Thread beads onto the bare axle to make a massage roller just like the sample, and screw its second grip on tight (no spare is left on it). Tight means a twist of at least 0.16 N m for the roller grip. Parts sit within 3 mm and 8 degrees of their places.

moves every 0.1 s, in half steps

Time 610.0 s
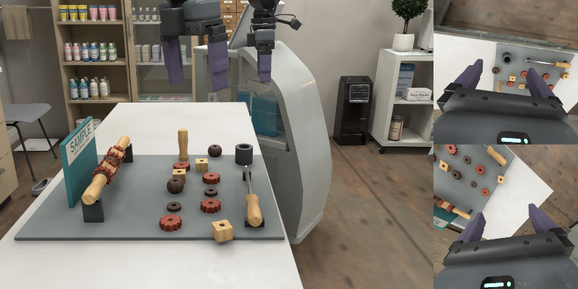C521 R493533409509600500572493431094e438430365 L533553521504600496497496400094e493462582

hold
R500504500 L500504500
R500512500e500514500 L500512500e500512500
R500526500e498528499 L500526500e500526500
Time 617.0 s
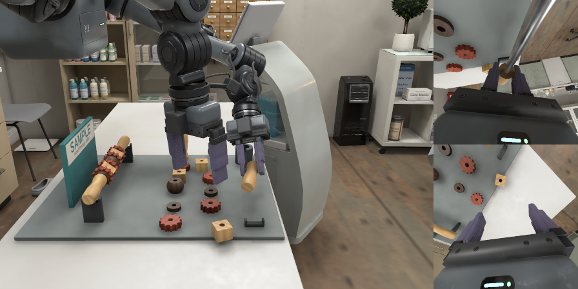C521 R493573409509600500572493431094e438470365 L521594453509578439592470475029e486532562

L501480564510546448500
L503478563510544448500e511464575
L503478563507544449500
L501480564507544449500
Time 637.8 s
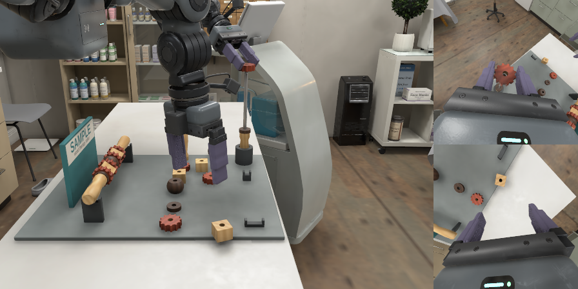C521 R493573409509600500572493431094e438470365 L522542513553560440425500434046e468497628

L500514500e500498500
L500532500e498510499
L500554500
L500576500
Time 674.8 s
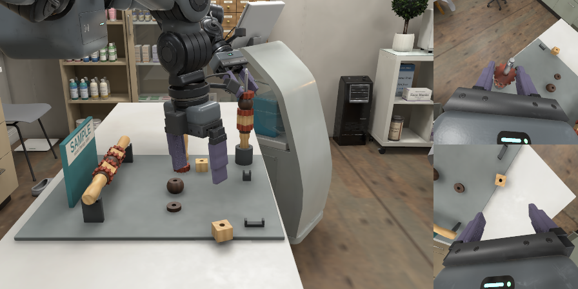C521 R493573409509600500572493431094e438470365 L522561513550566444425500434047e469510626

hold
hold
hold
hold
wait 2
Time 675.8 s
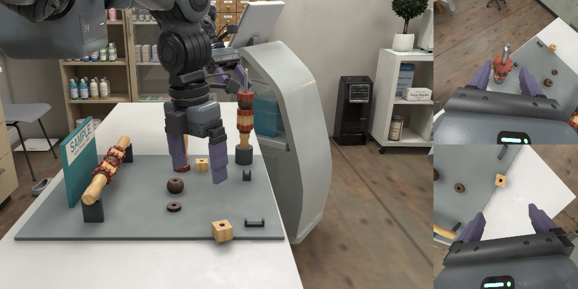C521 R493573409509600500572494431094e438470365 L515558517549566443424500435062e464509630

L440470472500508500500e513482495
L448472429500508500500e557486455
L458480405498510499500
L464492402498510499500
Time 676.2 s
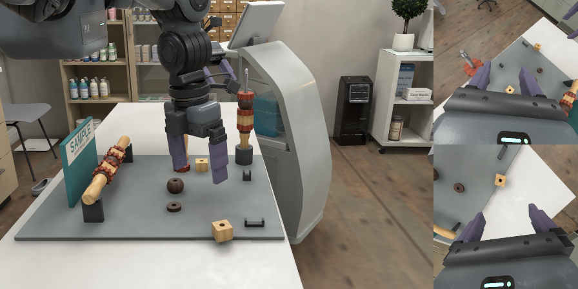C521 R493573409509600500572493431094e438470365 L504553502545565439420500440062e472507623

L471508402498510499500
L480520400498510499500
L488532401498510499500e543530416
L493540405498510499490
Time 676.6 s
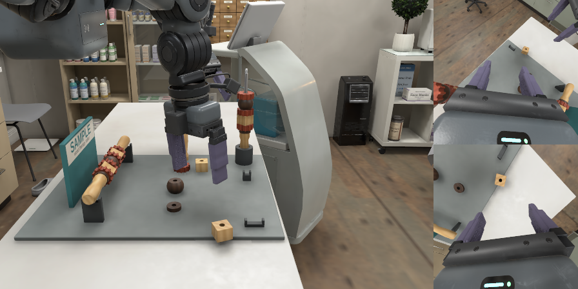C521 R493573409509600500572493431094e438470365 L500559480541564435415500447062e485512603

L498548410498510499500
L502550411496510498500
L503552412496510498500
L505554413498508499500
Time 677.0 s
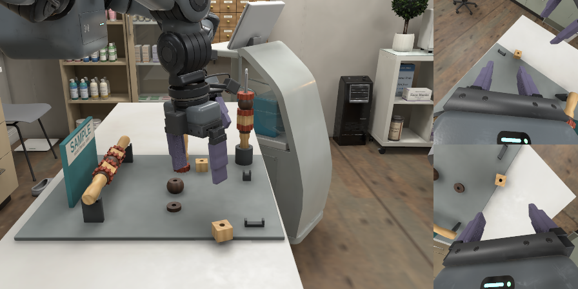C521 R493573409509600500572493431094e438470365 L500570459536563431412499453052e488522586

L505552413498508499500
L505552413496510498500
L505554413496510498500
L504554415499508497500
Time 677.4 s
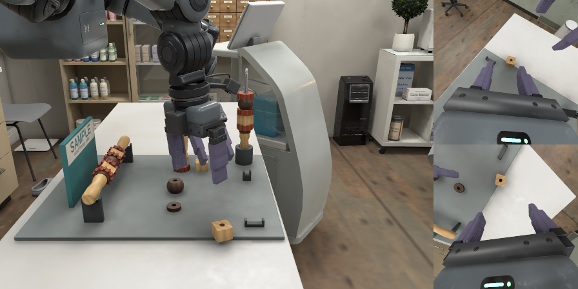C521 R493573409509600500572493431094e438470365 L501582440532561428409499459052e488528569

L504552415498508499500
L505552419496508498500
L505552439498506499500
L505548459498504499500
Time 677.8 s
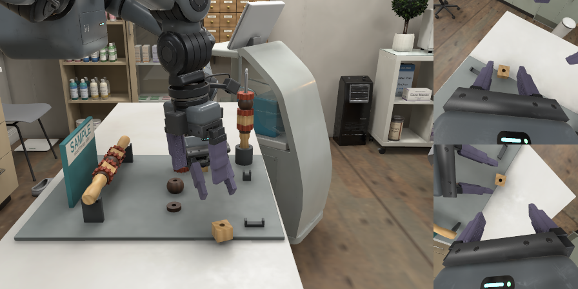C521 R493573409509600500572493431094e438470365 L502593424528560425407499464052e484533552

L508538477
L506526492
L503512499
L502504501
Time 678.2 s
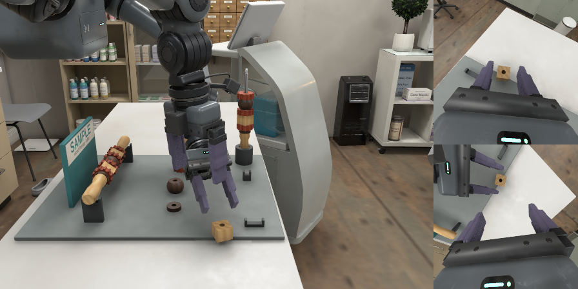C521 R493573409509600500572493431094e438470365 L503598421528560425407500464052e482535548

hold
L500500500
L500502500
L501512498
L502522494
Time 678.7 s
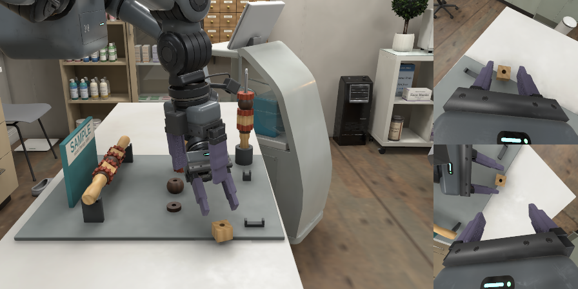C521 R493573409509600500572493431094e438470365 L503600421528560425406500465052e482536547

L504534491500498500500
L503542488
L502538490500498500500
L502526494501498498460
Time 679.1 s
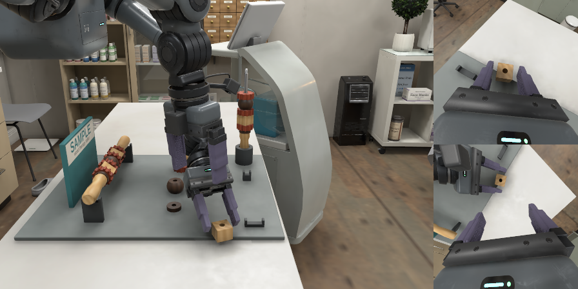C521 R493573409509600500572493431094e438470365 L504608419529560426407500463052e478539543

L503516497500498500460
L503508499500500500460
L500502500500500500460
L500500500500500500466
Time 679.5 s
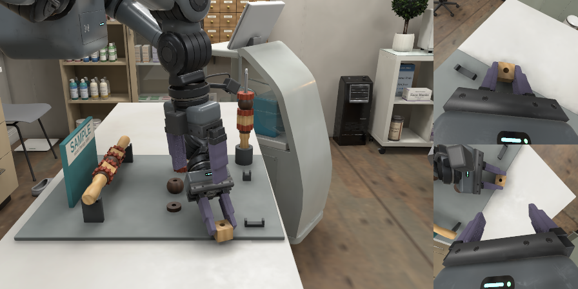C521 R493573409509600500572493431094e438470365 L504609419530560426407500463034e477540541

hold
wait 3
L500484500
L499464502
L503438514500498500500
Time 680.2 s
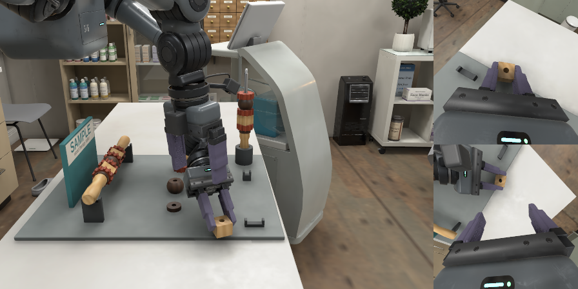C521 R493573409509600500572493431094e438470365 L504605419530560426407500463034e479538543

L504420530500496500500
L505420553502494501500
L508430571500492500500
L510436583500490500500
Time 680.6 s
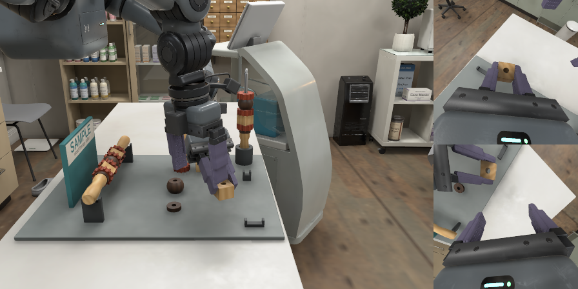C521 R493573409509600500572493431094e438470365 L505589429533560427409500459034e486532556

L509438585500490500500
L509438585500490500500
L509440585500490500500
L509440585500490500500
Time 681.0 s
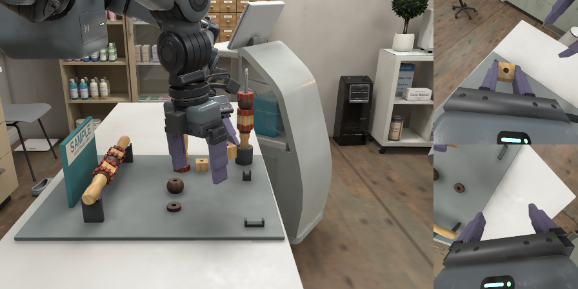C521 R493573409509600500572494431094e438470365 L507575448539560430412500452034e488526575

L509440585502490501500
L509440585502490501500
L509440585500490500500
L509440585500490500500
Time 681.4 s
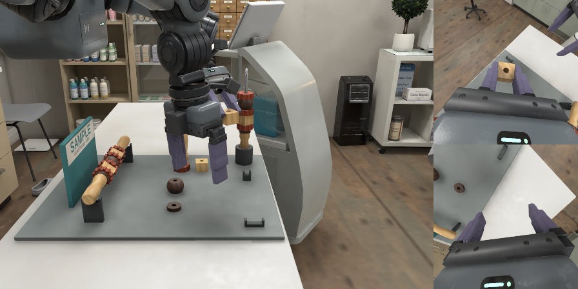C521 R493573409509600500572493431094e438470365 L508561467544560433416500445034e487519591

L508440586502490501500
L509440585501490503500e486446566
L511440585499490502500e479444569
L510440587500490500500
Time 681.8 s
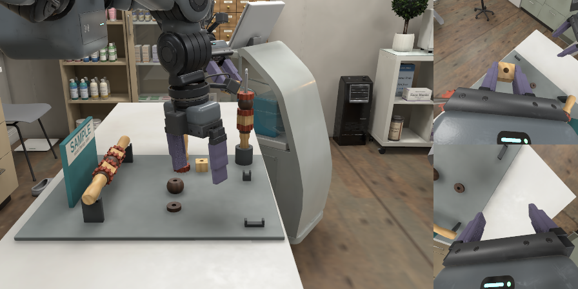C521 R493573409509600500572494431094e438470365 L510548486549560436421500439034e484509606

L513442586500490500500
L524454585502492501500
L538468584502494501500
L543484571
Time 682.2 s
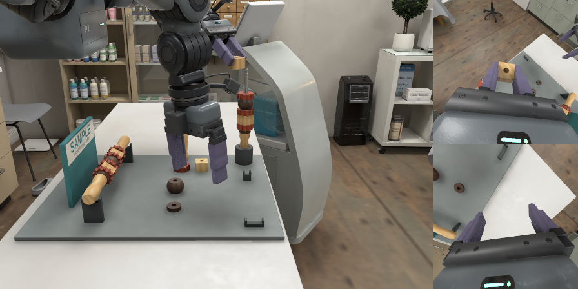C521 R493573409509600500572494431094e438470365 L515537505552560440424500434034e474501622

L540496554
L528508532
L513512515
L505508504
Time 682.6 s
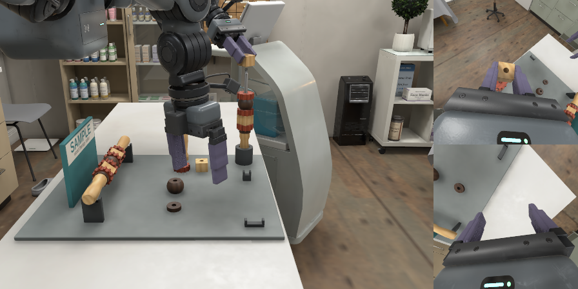C521 R493573409509600500572493431094e438470365 L521538513552560440425500434034e468502628

hold
hold
hold
L500504500
L500508500
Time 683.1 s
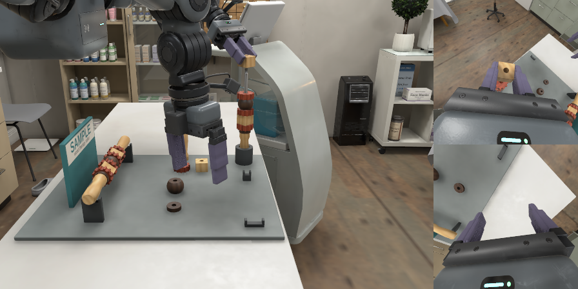C521 R493573409509600500572493431094e438470365 L521539513552560440425500434034e468502628

L500510500
L500510500
L500510500
hold
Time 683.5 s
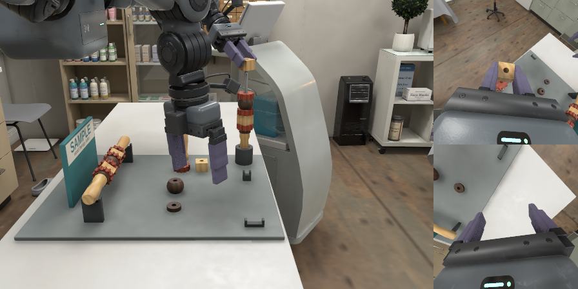C521 R493573409509600500572493431094e438470365 L521541513553560440425500434034e467504628

hold
hold
L499518502
L499538502
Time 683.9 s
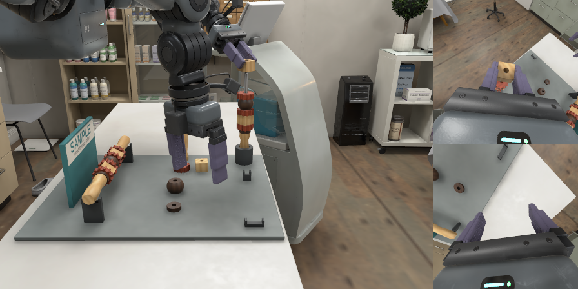C521 R493573409509600500572493431094e438470365 L521543514553560440425500434034e467505628

L500554500
L502560501498500499500
L500550500e489520506
L500532500500500500515e495512502
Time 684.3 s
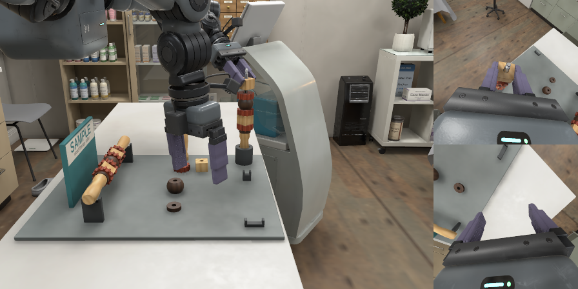C521 R493573409509600500572493431094e438470365 L521555514552560440425500434034e464511629

L500512500e498506499
hold
hold
L500500500
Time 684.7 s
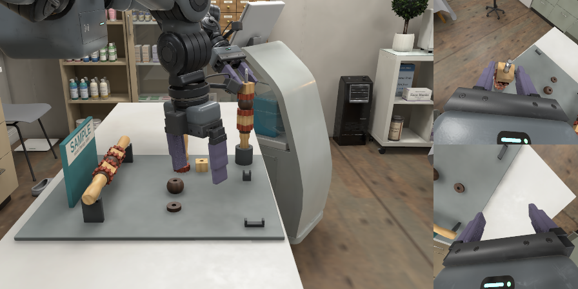C521 R493573409509600500572493431094e438469365 L521556514552560440425500434049e464512629

hold
hold
hold
L488498512
L475494526
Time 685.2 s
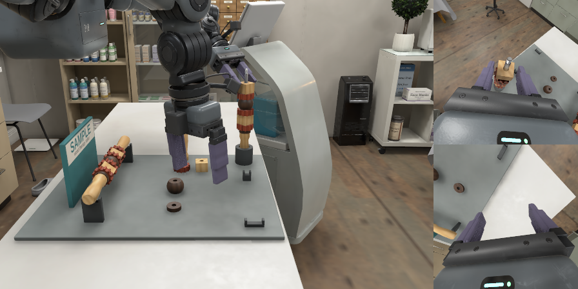C521 R493573409509600500572493431094e438469365 L520556515552560440425500434049e463512630

L456496542500496500500
L440502542501492503500
L441528505503486503500
L450552461502478505500
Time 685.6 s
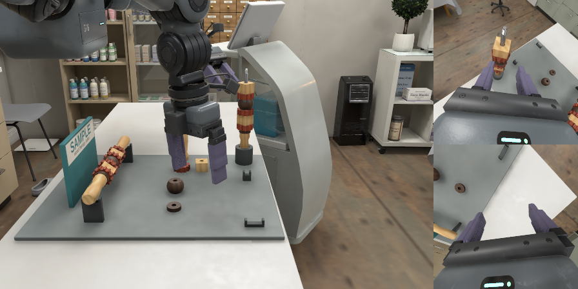C521 R493573410509600501572494431094e438470365 L508560519556562445431499428049e456512635

L453562438502474505500
L451566437504472506500e569566412
L447568446504472506500e559574399
L445566452505472504518e528606395
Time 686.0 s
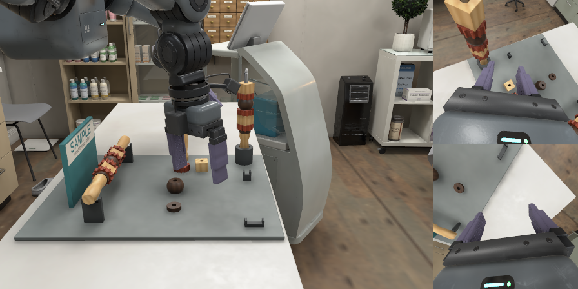C521 R493573409509600500572493431094e438470365 L497574506563566459447498415049e469527617

L437566459505470504500e485628400
L428564469503470503500e466612413
L423564486503470503500e470578433
L428560499503472503500e477554447
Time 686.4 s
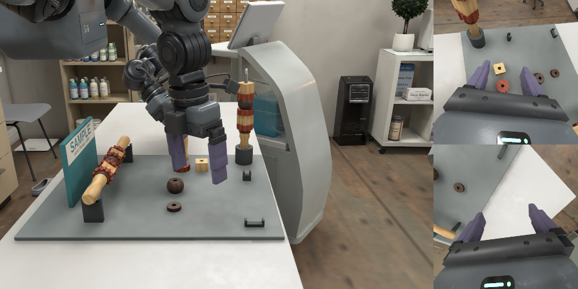C521 R493573409509600500572493431094e438470365 L481588501569568476468499405067e466550598

L446558505504478502500
L470554504502486501500
L491540500
L502526501
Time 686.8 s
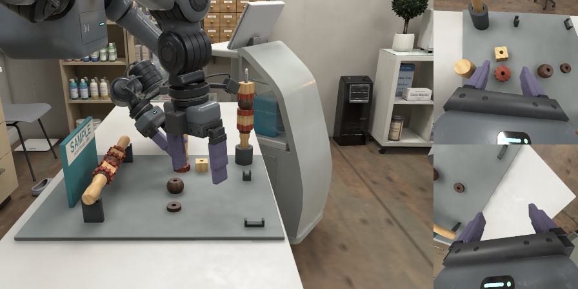C521 R493573409509600500572493431094e438470365 L475598501570569482476499403067e466553591

L502514501
hold
L500500500
hold
L500502500
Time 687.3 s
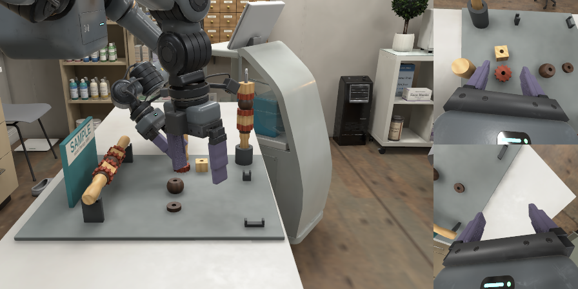C521 R493573409509600500572493431094e438470365 L475599501570569482476500403067e468552590

L503510499
L505522498
L510534498
L511542496
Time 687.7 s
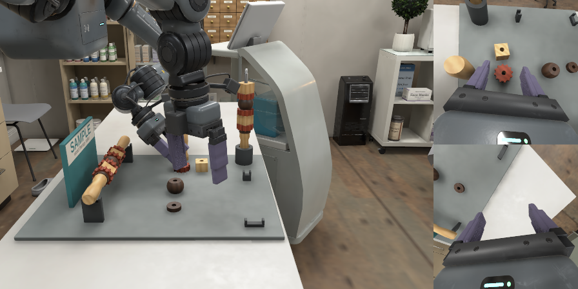C521 R493573409509600500572493431094e438470365 L476604501570569482476499403067e472549587

L510536498
L507526499502500501460
L503516499502500501460
L502508501500500500460
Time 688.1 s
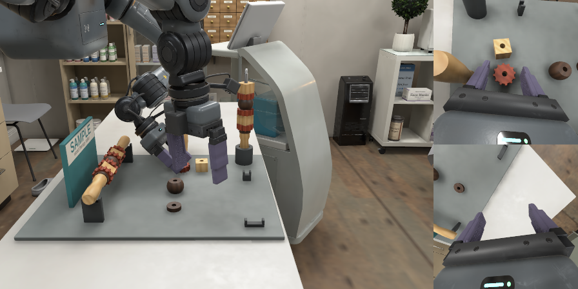C521 R493573409509600500572493431094e438470365 L478610500570569483476500403067e476545582

hold
hold
L498500499499500502460
L498500499499500502490
